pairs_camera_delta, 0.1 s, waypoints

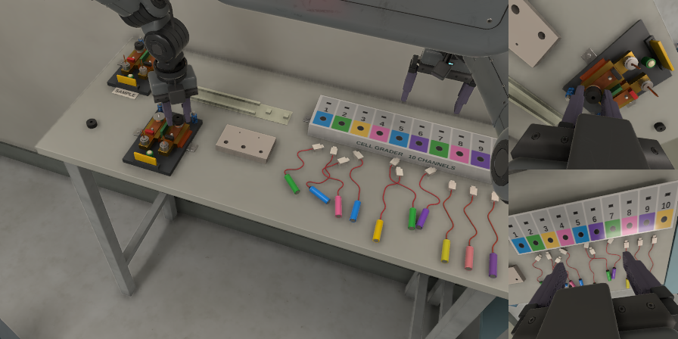R 359 -142 953, -2 64 77, 94 27 -19, 94. L -175 -122 1081, -2 64 77, -95 23 -22, 31. Base. Camera 819, 2 -64 -77

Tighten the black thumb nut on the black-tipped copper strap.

R: position x=+0 y=+0 z=+1 | L: position x=+0 y=+0 z=+0 rotation rx=+0.5 ry=-16.1 rz=-19.8 | base forward=+0 left=+1 turn_left=+0.0
